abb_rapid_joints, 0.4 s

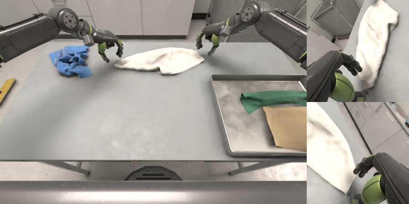R joints 80 42 -81 67 93 -52 -19, 641 -229 888, 3 2 -100, 77 63 4, 40, tips 15 19 124, 24 74 126, 6 74 125, -10 40 66, -21 39 59. L joints 85 43 -91 78 100 -47 -20, 596 173 885, 2 -3 -100, -64 77 -3, 41, tips 15 -19 125, 24 -75 125, 6 -74 125, -10 -40 66, -21 -39 60. Torso joints 371. Base. Head 0 58. Camera 93 0 1325, 53 0 -85, 0 -100 0
T_ROB_R: MoveAbsJ [79.8,41.6,-80.7,67.0,93.4,-51.6,-18.8], vmax, fine, tool0;
T_ROB_R: g_MoveTo 40.3;
T_ROB_R: Set_thumb [14.8,19.0,124.3];
T_ROB_R: Set_index [23.5,74.5,125.5];
T_ROB_R: Set_middle [6.4,74.2,125.1];
T_ROB_R: Set_ring [-9.7,40.0,65.7];
T_ROB_R: Set_little [-21.4,38.8,59.4];
T_ROB_L: MoveAbsJ [84.9,43.0,-91.2,78.2,100.0,-47.3,-20.3], vmax, fine, tool0;
T_ROB_L: g_MoveTo 40.8;
T_ROB_L: Set_thumb [14.8,-18.7,124.6];
T_ROB_L: Set_index [23.5,-74.8,124.9];
T_ROB_L: Set_middle [6.4,-74.2,125.1];
T_ROB_L: Set_ring [-10.2,-40.2,65.8];
T_ROB_L: Set_little [-21.2,-39.4,59.9];
Set_torso [370.8];
Set_base [0.0,0.0,0.0];
Set_head [0.0,58.0];

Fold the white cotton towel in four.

T_ROB_R: MoveAbsJ [79.6,41.2,-80.8,66.5,93.1,-51.3,-18.3], vmax, fine, tool0;
T_ROB_R: g_MoveTo 34.6;
T_ROB_R: Set_thumb [14.8,25.0,123.3];
T_ROB_R: Set_index [23.5,71.5,124.5];
T_ROB_R: Set_middle [6.4,72.2,124.1];
T_ROB_R: Set_ring [-9.7,40.0,64.7];
T_ROB_R: Set_little [-20.8,39.5,58.8];
T_ROB_L: MoveAbsJ [85.2,43.0,-92.0,79.0,98.0,-46.3,-16.7], vmax, fine, tool0;
T_ROB_L: g_MoveTo 54.2;
T_ROB_L: Set_thumb [14.8,-11.7,124.6];
T_ROB_L: Set_index [23.5,-81.8,124.9];
T_ROB_L: Set_middle [6.4,-82.2,125.1];
T_ROB_L: Set_ring [-10.2,-40.1,65.7];
T_ROB_L: Set_little [-20.9,-39.5,60.0];
Set_base [-0.1,-0.1,0.0];
